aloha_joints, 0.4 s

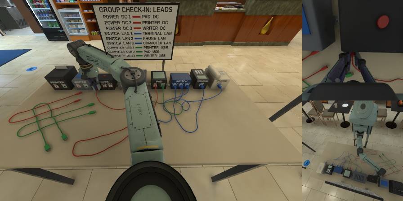R joints -5 99 -87 54 95 -97 57, 795 355 847, 3 0 -100, 4 -100 0, 9. Torso joints 565. Base. Head 0 46. Camera 237 0 1296, 70 0 -72, 0 -100 0
[-0.089, 1.732, -1.527, 0.935, 1.652, -1.689, 0.993, 0.08, 0.565, 0.000, 0.000, 0.000, -0.001, 0.801]

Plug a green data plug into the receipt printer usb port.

[-0.092, 1.732, -1.526, 0.929, 1.651, -1.690, 0.990, 0.26, 0.565, 0.000, 0.000, 0.000, 0.001, 0.801]
